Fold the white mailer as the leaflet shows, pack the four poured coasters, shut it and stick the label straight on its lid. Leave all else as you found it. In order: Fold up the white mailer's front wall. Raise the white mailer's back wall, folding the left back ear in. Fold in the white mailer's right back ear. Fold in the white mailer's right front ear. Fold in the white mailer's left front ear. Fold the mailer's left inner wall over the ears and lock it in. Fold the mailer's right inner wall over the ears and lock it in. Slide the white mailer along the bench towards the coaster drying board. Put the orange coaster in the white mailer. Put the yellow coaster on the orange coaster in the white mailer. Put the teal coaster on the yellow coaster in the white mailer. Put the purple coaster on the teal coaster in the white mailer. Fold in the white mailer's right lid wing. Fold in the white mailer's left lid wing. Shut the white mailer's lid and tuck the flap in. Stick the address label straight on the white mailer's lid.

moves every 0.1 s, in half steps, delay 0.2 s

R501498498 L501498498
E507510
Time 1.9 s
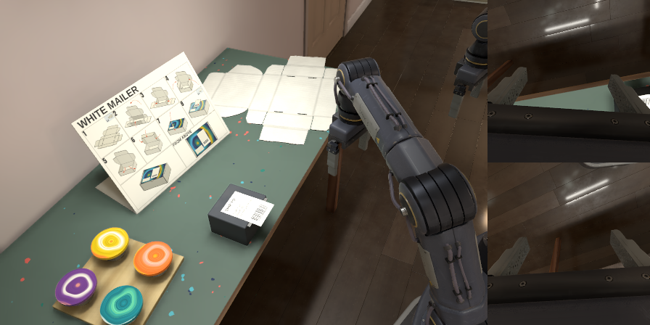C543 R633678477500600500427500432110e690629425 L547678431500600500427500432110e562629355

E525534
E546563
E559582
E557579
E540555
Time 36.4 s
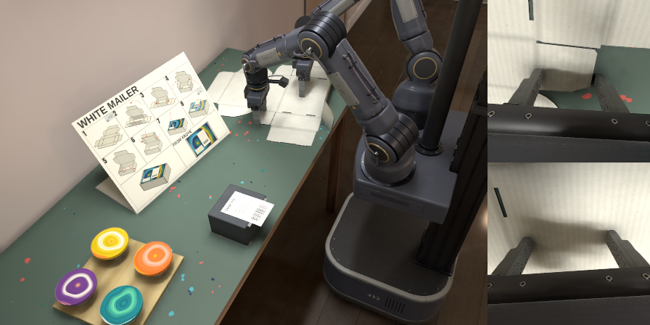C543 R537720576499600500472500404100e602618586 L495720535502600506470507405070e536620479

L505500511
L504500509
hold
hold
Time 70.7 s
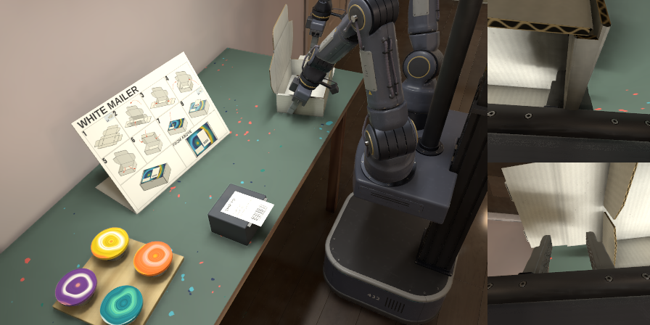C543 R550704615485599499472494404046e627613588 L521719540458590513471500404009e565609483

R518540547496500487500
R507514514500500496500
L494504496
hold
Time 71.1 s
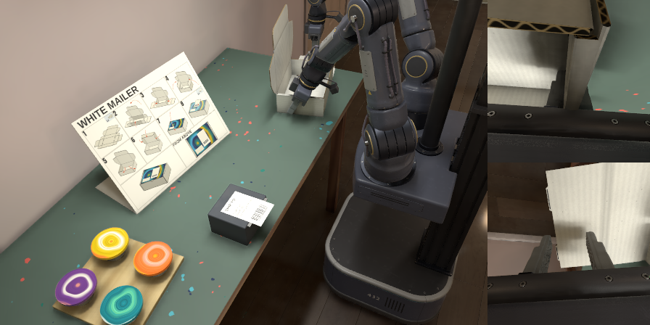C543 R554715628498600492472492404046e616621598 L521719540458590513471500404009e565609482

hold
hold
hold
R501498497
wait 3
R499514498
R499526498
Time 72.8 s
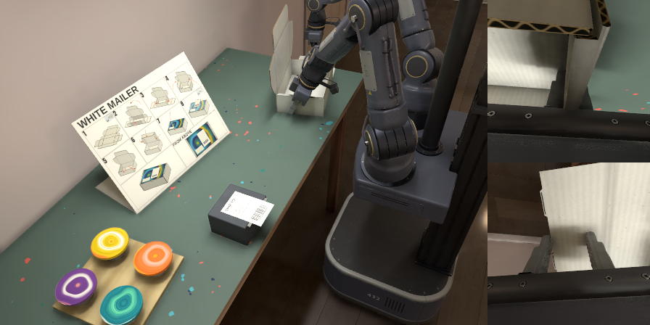C543 R553720627498600493472492404046e614622599 L521719540458590513471500404009e565609483

hold
R498496492
R497492490
R497482490
R497472488
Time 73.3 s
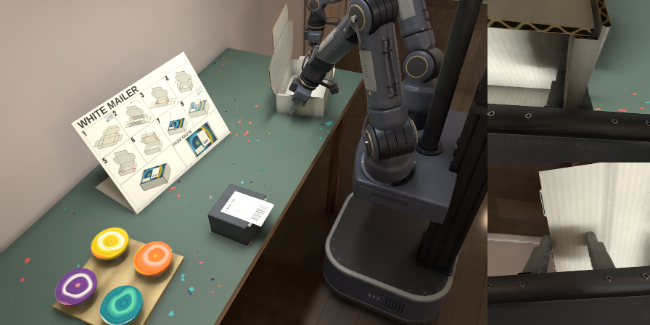C543 R553720626498600493472493404047e614622599 L521719539458590512471500404009e565609482

R496458482
R493448477
R490446465
R488452457
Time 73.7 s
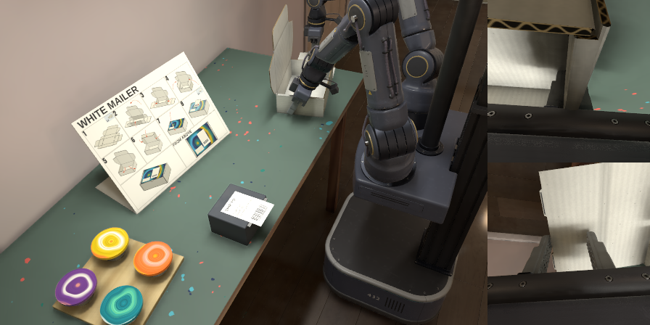C543 R553715626498600494472493404047e616620597 L521719539458590512471500404009e565609482

R486466449
R485480456496498502468
R488490497495498504500
R490498545493500508500
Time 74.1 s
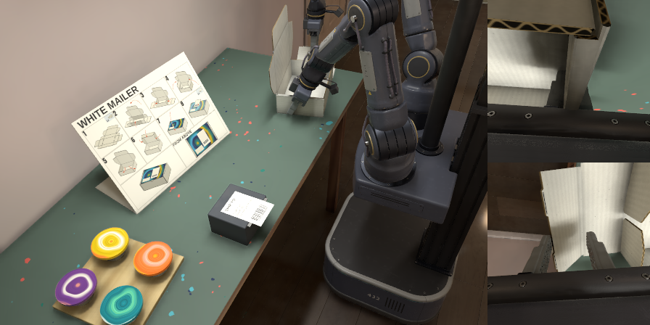C543 R551705619498600494472494404047e618617593 L521719539459590512471500404009e565609482

R492500575491500509500
R494502580491500509500
R496516575492500511500
R498528565494500510500
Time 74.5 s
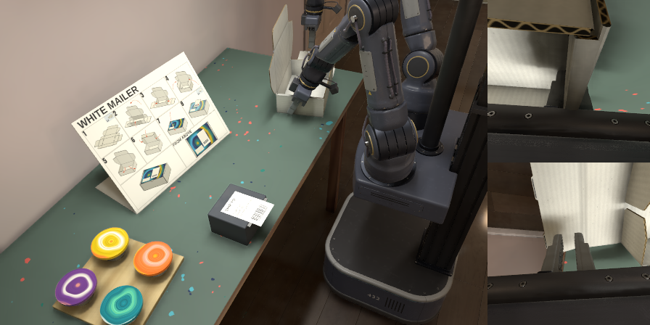C543 R549704626494599490472489405014e617619596 L521719540458590513471500404009e565609483

R498522541
hold
R499498498
hold
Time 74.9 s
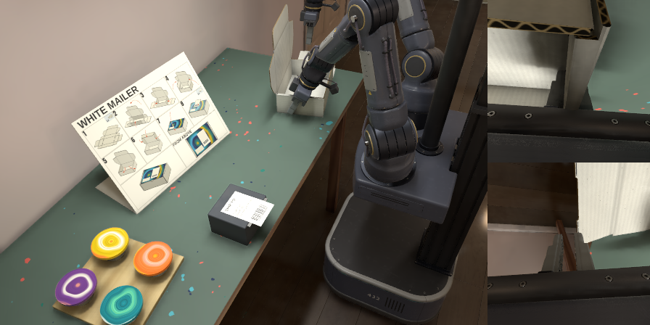C543 R548708639488598485473482405014e614625603 L521719540458590513471500404009e565609482

R502506499502500499500
R507540501508500498500
R507564497510502497500
R493522468499500507500
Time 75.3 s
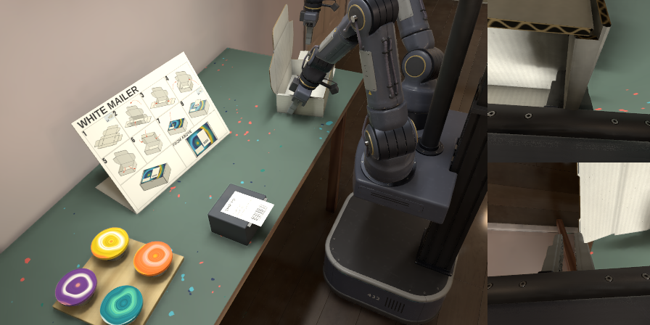C543 R548708639489598485473483405014e614625603 L521719540458590513471500404009e565609482

R480462436485498516524
R476430423480498519500
R476436418479496517540
R480440425486496518540
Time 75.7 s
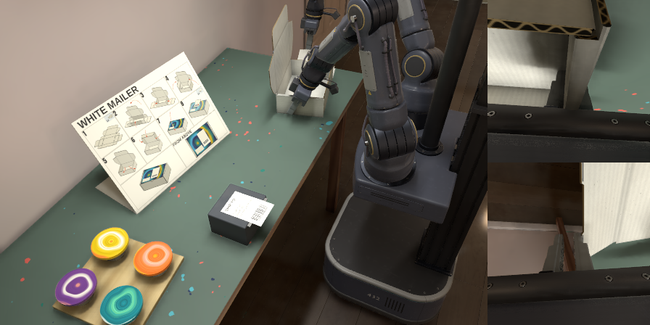C543 R547712635484598485474481405013e616624602 L521719539458590512471499404009e565608482

R482446426495498518540
R479456424506500517500
R476468423516502515500
R476486418520504510500
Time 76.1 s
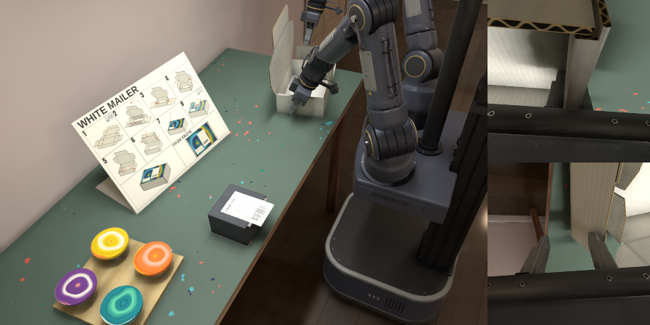C543 R542700619472593476479470407058e623618596 L521719540458590513470500404009e565609482

R476500418521506507500
R483518433524508504500
R490528447529508504493
R500534467526508503500
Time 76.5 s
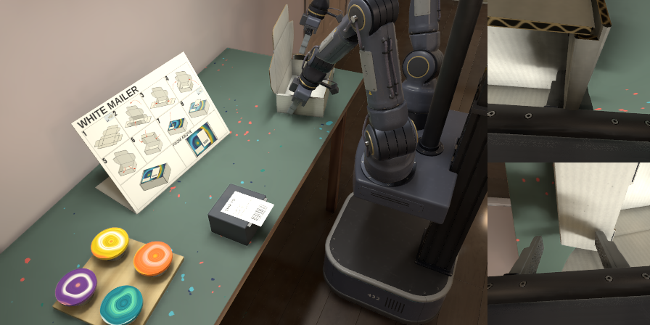C543 R537696602464593489478481404069e628613587 L521719540458590513471500404009e565609482

R506536480524508504483
R506542490516506506500
R504544494507502505488
R505546496503500505500
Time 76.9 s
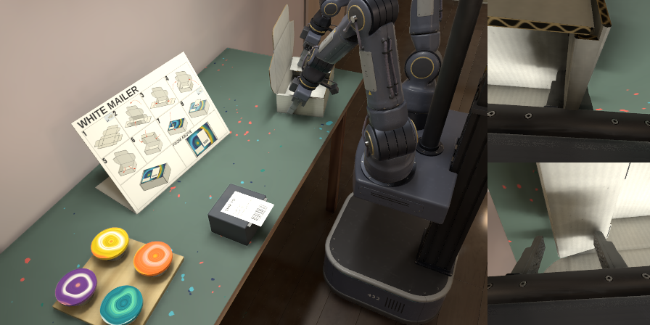C543 R536703594461591510472498404058e627611583 L521719540459590513470500405009e565609482

R504544498502500504500
R504540498502500504500
R505534497500500504500
R505518497501500502497
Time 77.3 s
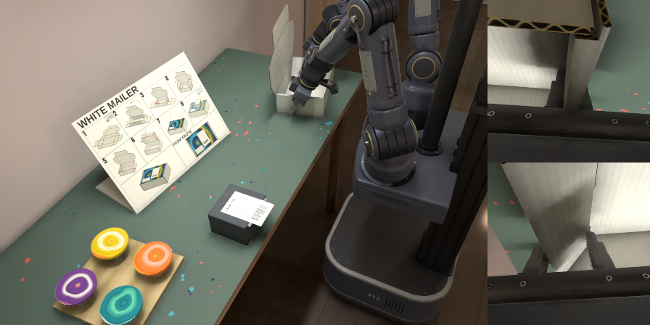C543 R536712593457589513472500404046e623611583 L521719540459590513470500404009e565609482

R504506498500500500509
R502502499500500500500
hold
hold
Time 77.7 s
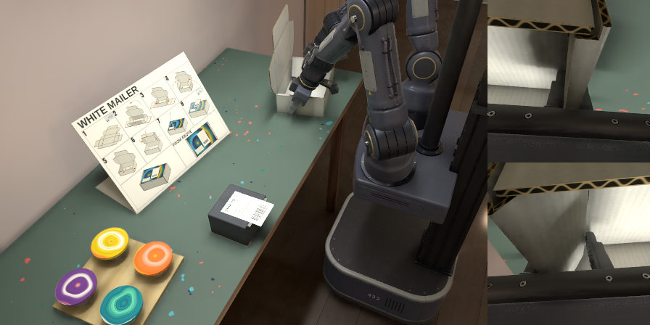C543 R537716593455588513472500404044e621612583 L521719540459590513470500404009e565609483

hold
hold
R503502507501500502482
R505504515501500502464
R507504519
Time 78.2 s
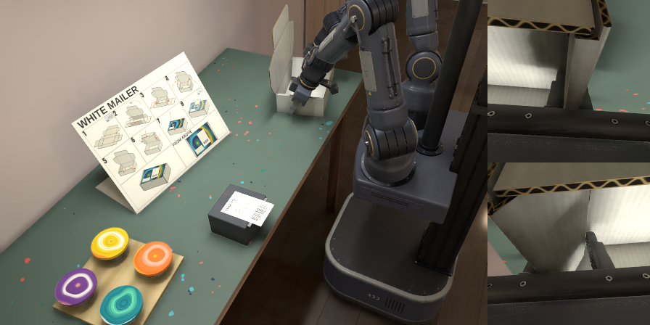C543 R537716593455589513472500404046e621612584 L521719540459590513470500404009e565609482

R509506522501502502460
R506508517499500503490
R502506508499498503490
R500504500500498504495
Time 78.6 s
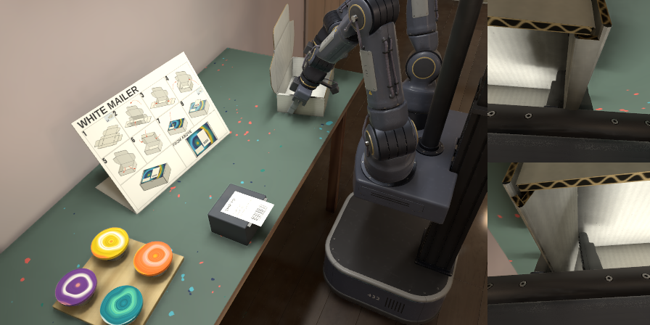C543 R538717596456589514471501404022e621612584 L521719540459590513471501404009e565609483

R500502500500500504494
R500502500501500502474
hold
hold
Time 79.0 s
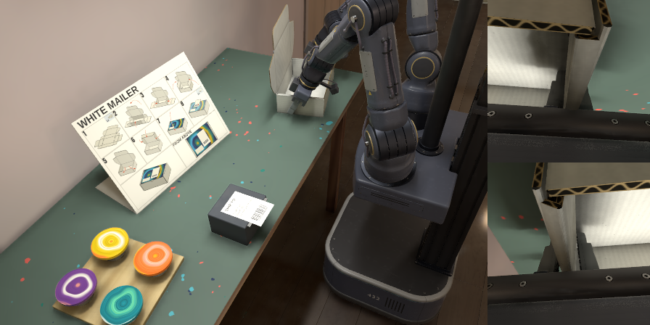C543 R538717597455589513471500404014e622612585 L521719540459590513470500405009e565609482

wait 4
R502512499499500503506
R502522499
R502528499
R502532499
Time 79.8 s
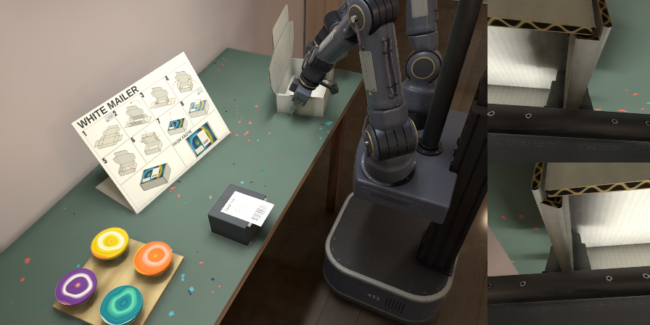C543 R538717597456589514471500404009e621612585 L521719540459590513471500404009e565609483

R503534501
R503532501498500501506
hold
hold
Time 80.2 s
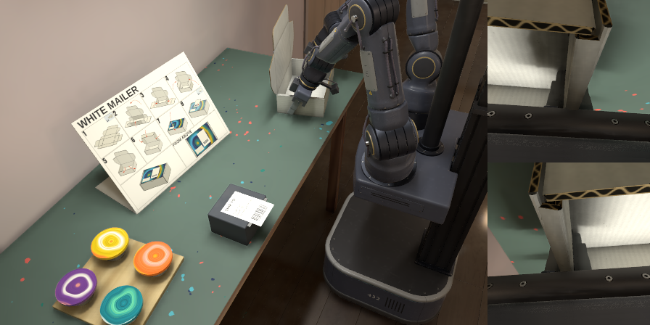C543 R538718597455588514471500404010e621612585 L521719539459590513471500404009e565609483

hold
hold
hold
R501530502501500502510
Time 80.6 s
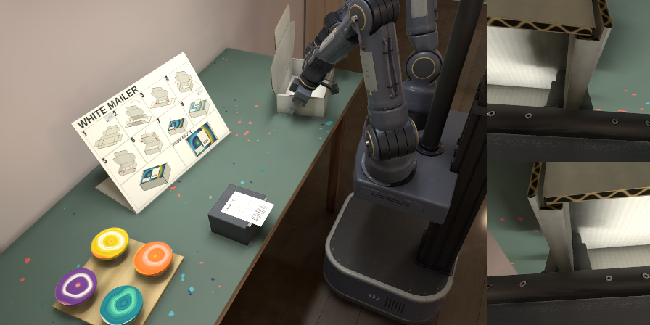C543 R538718597456589514471500404010e621612585 L521719539458590513471500404009e565609483

R502532504501500502506
hold
hold
hold
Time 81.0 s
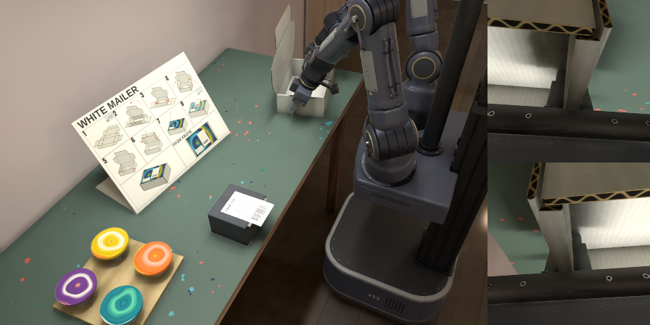C543 R538718597456589514471501404010e620612585 L521719539458590513471500404009e565609483

hold
R499526507503500505500
R499526507
hold
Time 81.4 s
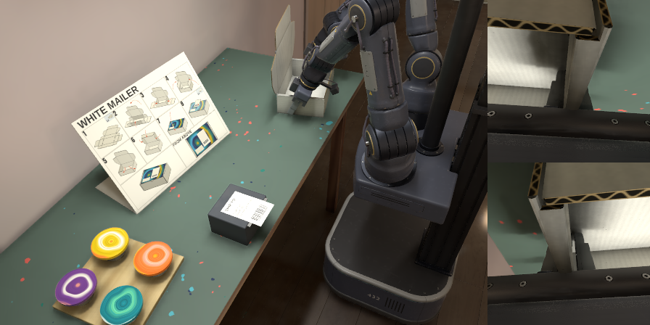C543 R538719596458590512472500404015e620613586 L521719539458590513471500404009e565609483

hold
R501510506503502507494 L496502502502500504504
R502496504503504507500 L498500501500500500500
R502494504 L500500500
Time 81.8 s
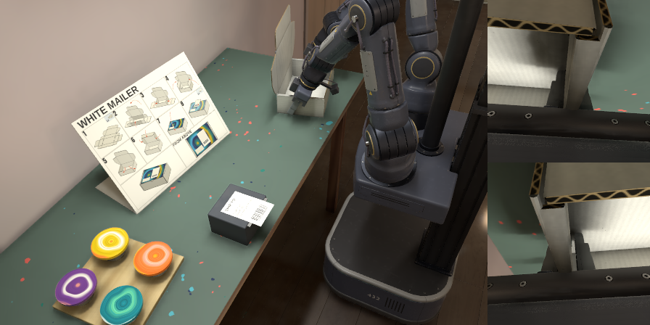C543 R538719596458590511472499404015e620613586 L521719539458590513471500404009e565609483

R502494504 L502498499
R508490503502504504500 L502490504500500500500
R514482506502506504497 L501482511500504500500
R536478516502516504500 L503480530500514500500
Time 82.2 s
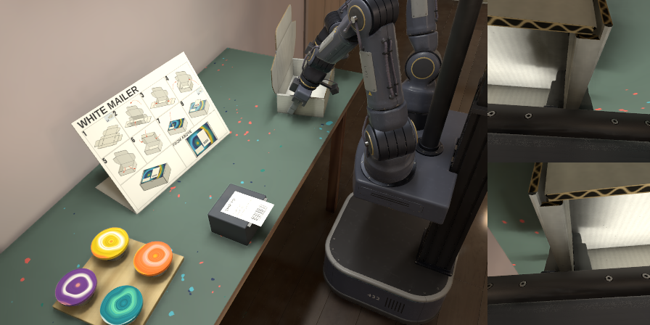C543 R539718597456589513470500405010e622612585 L521719540458590513470500405009e565609482

R559482525501526502500 L507484546502524499500
R568490525501530502497 L509492556502528499500
R565496524501528502500 L508496554500528500500
R540498514500516500500 L506500535500516500500
